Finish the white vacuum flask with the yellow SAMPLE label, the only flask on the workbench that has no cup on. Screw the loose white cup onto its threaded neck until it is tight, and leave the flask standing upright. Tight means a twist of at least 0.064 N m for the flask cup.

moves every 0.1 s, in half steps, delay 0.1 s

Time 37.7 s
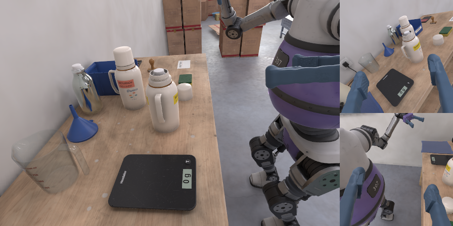C535 R563527480514531406405532497100e590578556 L540539323429526566570518569100e627586302

hold
L498502512498500502500
L494508534496502504500
L487514558492504508500
L481518580488504510500
L477522598486504514500
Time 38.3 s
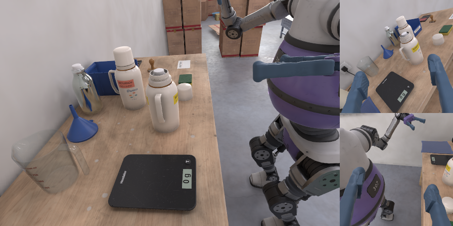C535 R563527480514531406405532497100e590578556 L537541333429526566571524567100e628588303

L475526610484506516500
L473528618484506516500
L473528618484506516500
L473530618484506516500
L469530616484506516500
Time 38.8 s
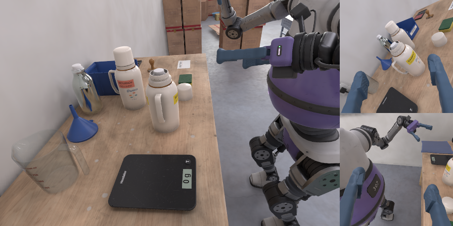C535 R563527480514531406405532497100e590578556 L530548364429526565569544558100e625587302

L475524596484506512500
L485518562486506504500e456434472
L490514542488504500500e462434476
L490512538488502498500
L490510538488502498500
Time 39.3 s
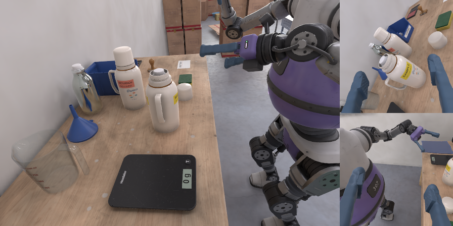C535 R563527480514531406405532497100e590578556 L525554384430530565568555548100e613571294

L488512534490502498500e454460498
L488514532488502496500e442504515
L488514536484504492500e426530529
L490514538480504490500e418538541
L490514540480504490500e418534549
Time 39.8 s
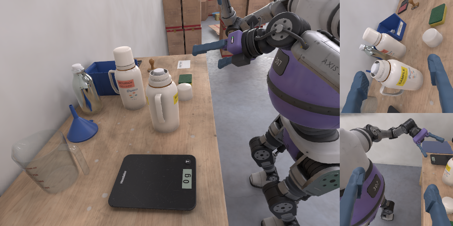C535 R563527480514531406405532497100e590578556 L522558395434543562572557538100e597565296

L490514538480504490500
L490514538478504488500
L483526558468508480500
L471538588456512472500
L467546604448518468500
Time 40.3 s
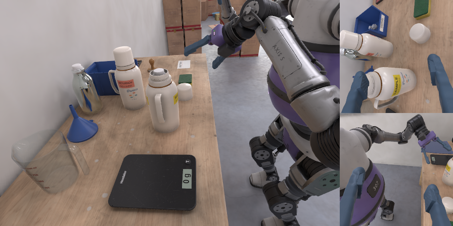C535 R563527480514531406405532497100e590578556 L517564409446566551583553519100e572571313

L469550602444520465500
L469556596446520463500
L467562590450520462500
L469568576456520462500
L475572558464518466500e479460610
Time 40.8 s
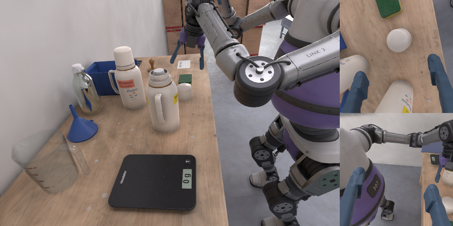C535 R563527480514531406405532497100e590578556 L508580436482597516596520481100e544561355

L482568538476512476500e489460570
L486562520488504486500e498488542
L492550510496500494500e502510522
L496538504
L498520502
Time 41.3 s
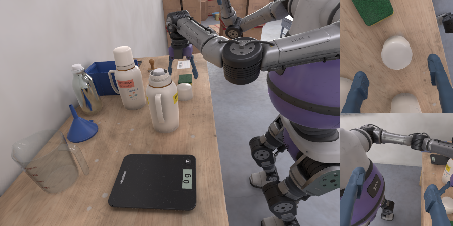C535 R563527480514531406405532497100e590578556 L504596444500600499596500472100e542555375

hold
hold
L502516500
L506532502
L506544502502500498500
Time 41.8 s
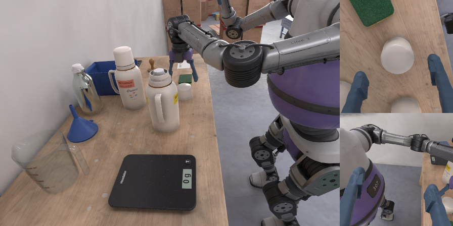C535 R563527480514531406405532497100e590578556 L505600444500600500596500472100e542557374

L502552502
L500558500
L502554500
L502540500
L500524500
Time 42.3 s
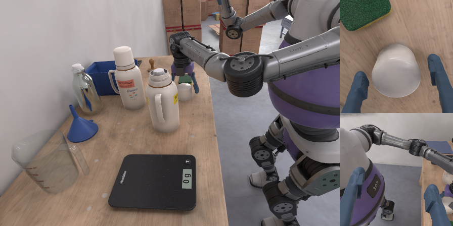C535 R563527480514531406405532497100e590578556 L505614444501600500596499472100e544565374

hold
L500502500
L500500500500500500466
hold
hold
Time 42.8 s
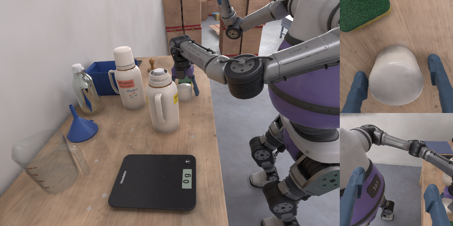C535 R563527480514531406405532497100e590578556 L505616444501600500596500472100e544566374

hold
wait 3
L500500500500500500490
hold
hold
hold
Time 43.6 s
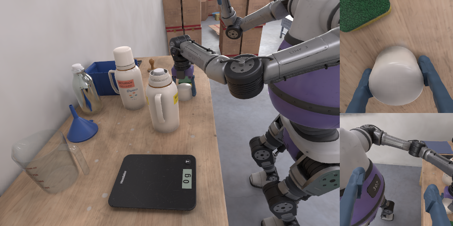C535 R563527480514531406405532497100e590578556 L505616444501600500596500472073e544566374

hold
hold
L500486500
L500468500500498500500
L498448498500494500500e492472496
L498432498500490500500e490464496
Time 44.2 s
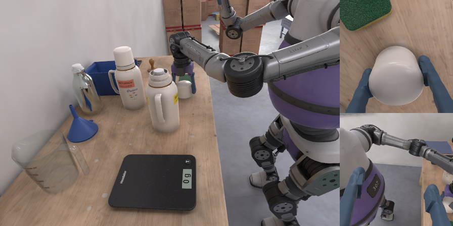C535 R563527480514531406405532497100e590578556 L505611444501600500596500474073e544565374

L498418496500488500500e490460498
L498408494500486500500e490456502
L496404490500484500500e492454500
L494406486500486500500e492442494
L492408480500486500500e492422484
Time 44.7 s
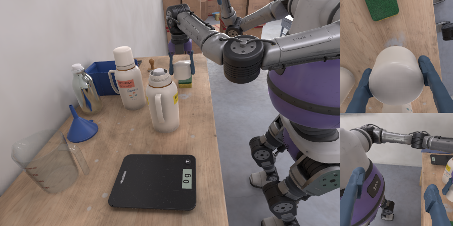C535 R563527480514531406405532497100e590578556 L504590442500600501599500485073e541553373

Re498500498 L488410472498484498500e496408478
L484414462500484498500e502406472
L480420452500484500500e506418470
L475432440500486500500e510434464
L469444430500486500500e510452462
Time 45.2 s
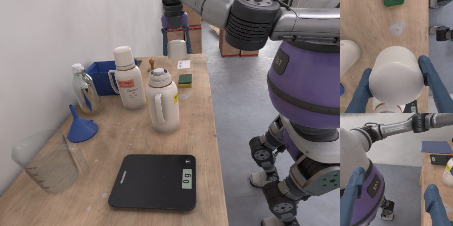C535 R563527480514531406405532497100e590578556 L500563432500600501600500501073e541530367

L467460422500484500500e512464456
L465478416500484500500e512476452
L463490414500486500500e510488454
L463500416498486500500e510500458
L467508424498486500500e506502468
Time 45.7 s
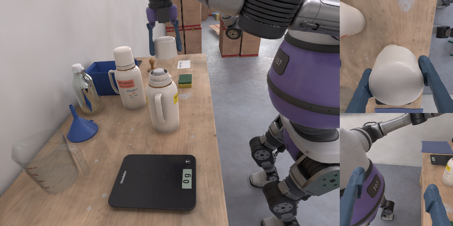C535 R563527480514531406405532497100e590578556 L490555409500600501599500516073e544521354

L473510438500488500500
L480508454500492500500
L488506470498496500500
L494504486
L498502496500498502500
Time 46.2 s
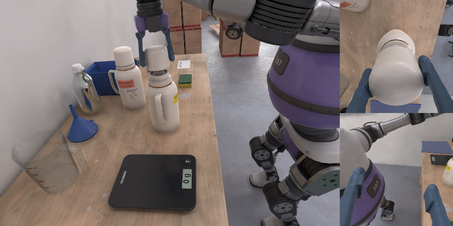C535 R563527480514531406405532497100e590578556 L485558395501600500597499524073e546522348

hold
L500500500500500500500
hold
hold
L502504502
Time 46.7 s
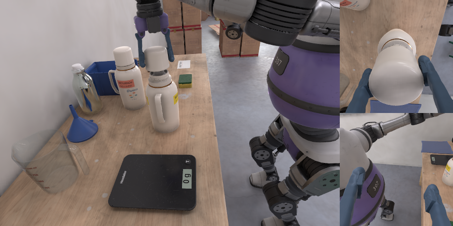C535 R563527480514531406405532497100e590578556 L484558395500600500597500524073e546523347

L502508502
L502510500
L500512500
L500512500
L500512500
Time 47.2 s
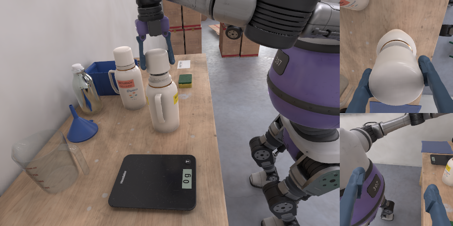C535 R563527480514531406405532497100e590578556 L485560395500600500597500524073e546524347

L500510500
L500510500
L500510500
L500510500
L500512502
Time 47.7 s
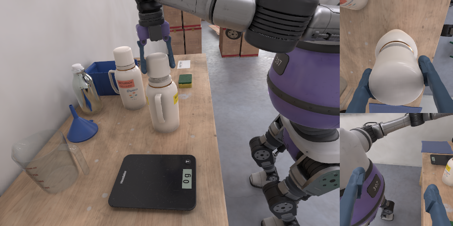C535 R563527480514531406405532497100e590578556 L485563395500600500597500524073e546525346

L500512500
L500512500
L500510500
L500508500
hold
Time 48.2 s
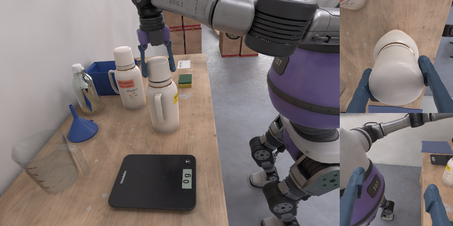C535 R563527480514531406405532497100e590578556 L485566395500600501597500524073e545527345

L500504500498500500500
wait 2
L500506500500508500500
L500510500500530500500
L500514500498554500500
L500516500498574500500
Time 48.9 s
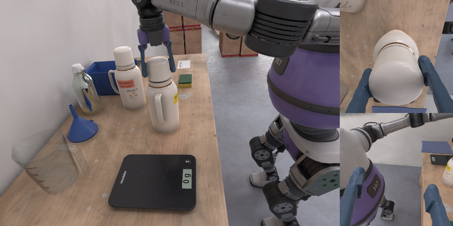C535 R563527480514531406405532497100e590578556 L485566395500600501599500514073e545527345

L500516500498586500500
L500516500500592500500
L500518500500592500500
L498518500498592500500
L498518502498592500500
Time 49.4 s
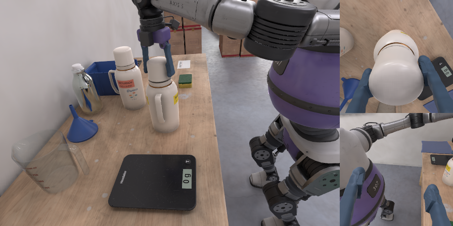C535 R563527480514531406405532497100e590578556 L485566395500600500585500447073e545529345

L500518500500592500500
L500518500500592500500
L500518500500592500500
L500518502500590500500
L500518502500590500500
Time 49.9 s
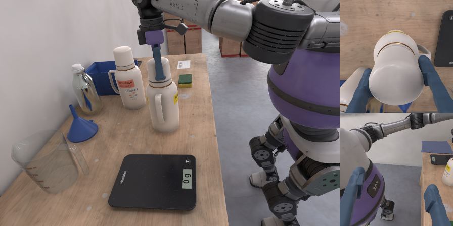C535 R563527480514531406405532497100e590578556 L485566395500600500513500401073e545530346

L500518500500592500500
L500518500500592500500
L498520500500592498500
L498518500500592498500
L500518500500592500500
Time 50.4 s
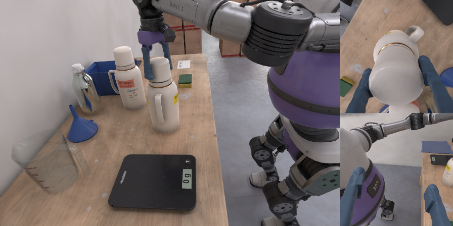C535 R563527480514531406405532497100e590578556 L485567395499600500427499432073e545532346

L500518500500592500500
L500520500500590498500
L500520500500590498500
L500520500500592498500
L500520498500592498500
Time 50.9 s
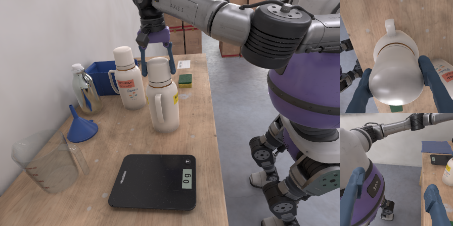C535 R563527480514531406405532497100e590578556 L485567395499600500401499511073e544533346

L500520498500592498500
L500520500500592498500
L500520500500588498500
L500520498500578498500
L500518498500566498500
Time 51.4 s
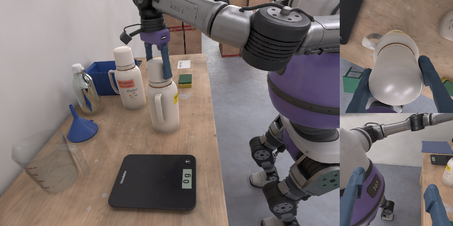C535 R563527480514531406405532497100e590578556 L485567395499600500438499578073e544534346

L498520500500552498500
L498520500500540498500
L500520500500528498500
L500520498500520498500
hold
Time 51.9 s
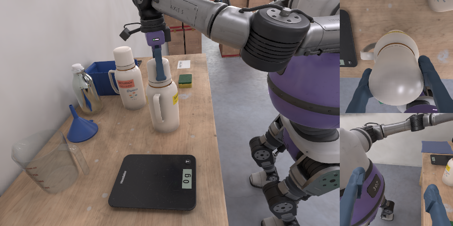C535 R563527480514531406405532497100e590578556 L485567396499600501485499599073e544534346

hold
L498506498
L498510498500502498527
hold
hold
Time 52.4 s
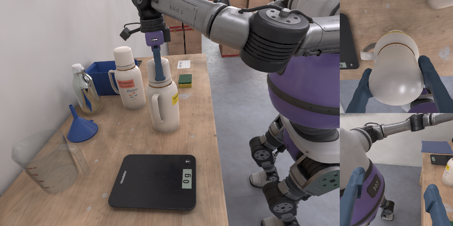C535 R563527480514531406405532497100e590578556 L485567395500600501489499599073e544534346

hold
hold
hold
L500496502
L500482500
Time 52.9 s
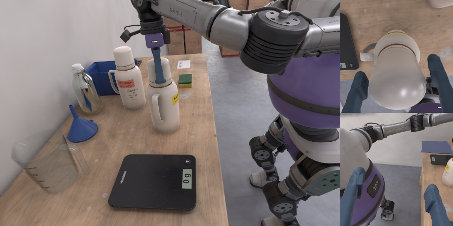C535 R563527480514531406405532497100e590578556 L485568395500600501489499599100e544535346

L504464500500500502500e502472500
L516444498500500508500e512458480
L528432494502500514500e520452462
L538444490504500522500e531462440
L548462490506500530500e539482424
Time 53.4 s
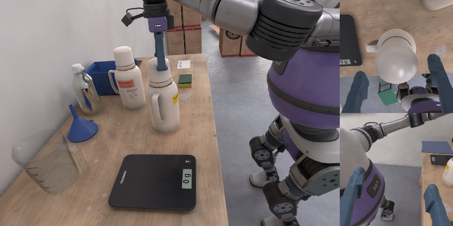C535 R563527480514531406405532497100e590578556 L487558395496600501490499599100e547526342

L556476489506500534500
L560484489506500534500
L562490489506500532500
L562494489506500532500
L560494489508500532500
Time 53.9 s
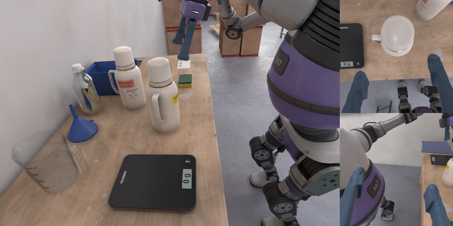C535 R563527480514531406405532497100e590578556 L504550392463593506491490599100e558525321

L558496491506500532500
L550498492504500526500
L540500494504500520500
L522500496
L506500498500500502500
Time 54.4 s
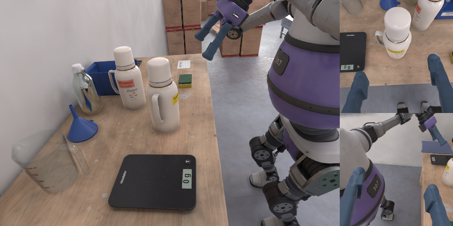C535 R563527480514531406405532497100e590578556 L519549389439578511495483598100e569529309

L498500500500500500500
hold
hold
hold
hold
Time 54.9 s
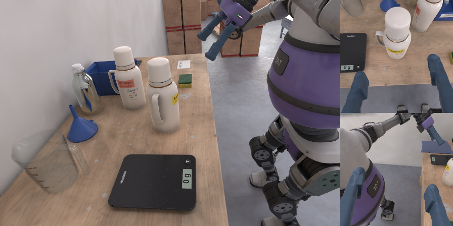C535 R563527480514531406405532497100e590578556 L519548389438577511495483598100e570529308

hold
hold
hold
hold
hold
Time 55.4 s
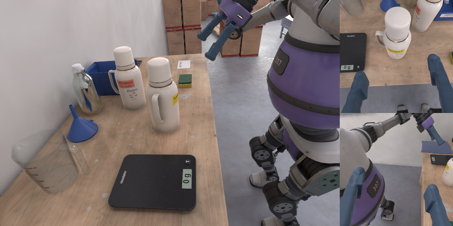C535 R563527480514531406405532497100e590578556 L519548389438578511495483598100e570529308

done
